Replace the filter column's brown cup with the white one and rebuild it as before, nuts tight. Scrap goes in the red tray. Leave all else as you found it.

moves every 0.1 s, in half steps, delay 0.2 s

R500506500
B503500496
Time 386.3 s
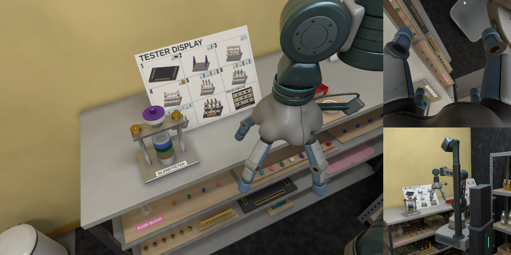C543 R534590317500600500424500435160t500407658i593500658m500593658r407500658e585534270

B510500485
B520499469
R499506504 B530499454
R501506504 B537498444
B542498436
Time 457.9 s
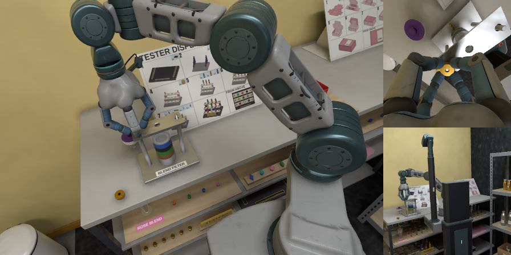C543 R452591350500600500559500419022t500480656i520500657m500521656r479500656e518536340

Rt500499500i501500500m500501500r499500500
Rt500497500i503500500m500503500r497500500
Rt500496500i504500500m500504500r495500500
Rr496500500
R502502500500500500500
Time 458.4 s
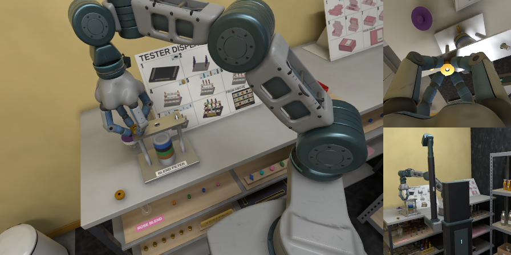C543 R452591349500600500572500430029t500476656i524500657m500524657r476500657e518535340

Rt500498501i502500500m500502501
Rt500498501i502500500r498500501
Rt500498501i502500500m500502500
Ri502500500
Rt500499500m500501500
Rr499500500
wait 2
R500502500500504500500
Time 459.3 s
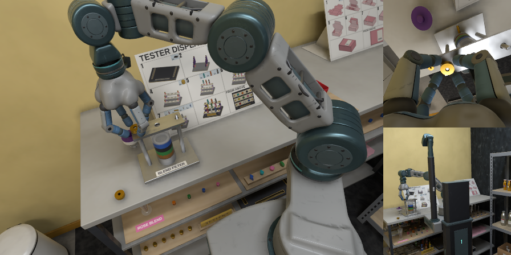C543 R452591349500600500572500430037t500472657i528500657m500528657r472500657e518535340

R500500500500516500500
R500500500500532500500
R502500500500566500500
R502502500500596500500
R502502500500610500500
R500502500500612500500
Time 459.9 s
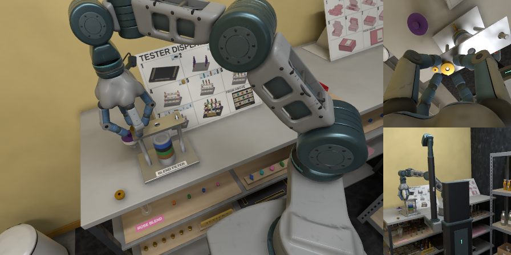C543 R452590349500600500542500409037t500472657i528500657m500528657r472500657e520535338

R500502500500612500500
R500502500500612500500
R500502500500614500500
R500502500502612500500e501506484
R500502500502612500500
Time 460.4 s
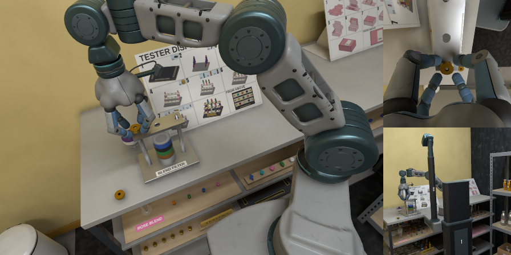C543 R452590349500600499443500418037t500472657i528500657m500528657r472500657e522533334

R500502500500612500500e499504494
R500500500500612500500
R500502500500612500500e502484500
R500502498500612500500e505478503
R500504500500614500500
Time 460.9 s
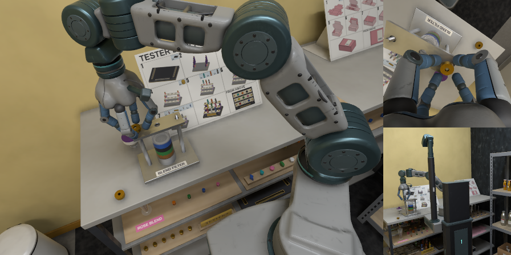C543 R452590349500600500400500507037t500472657i528500657m500528657r472500657e522533332

R500504502500614500500e502494502
R502502500500614500500
R500502502500612500500e494524491
R500502500500612502500
R502504498500614502500
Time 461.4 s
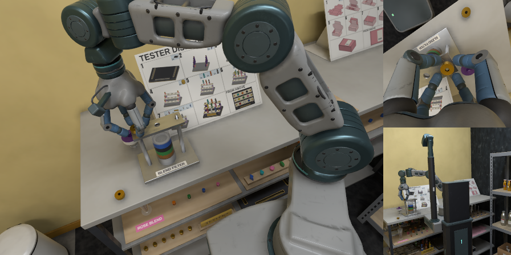C543 R452590350500600500456500590037t500472657i528500657m500528657r472500657e522533331

R500504498500614500500
R500504500500612500500
R500504500500606500500t500505500i494500500m500494500r506500500
R502506500500580500500t500503500i498500500m500498500r502500500
R500508500500550500500t500504499i494500498m500493498r507500498
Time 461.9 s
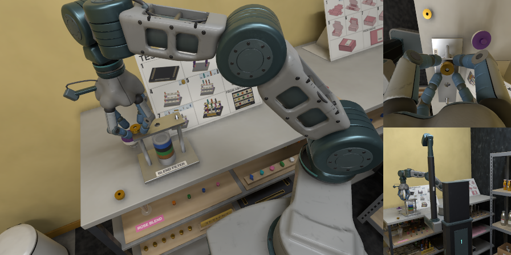C543 R452590349500600500555500583037t500472657i528500657m500528657r472500657e518536329

R500506500502522500500t500505500i495500500m500495500r505500500
R502502500502500500500
R500502500500472500500t500504501m500502501r498500501
R500504500500446498500t500501499i499500499m500497499r502500499
R502504500500418498500t500503498i494500497m500492496r508500496
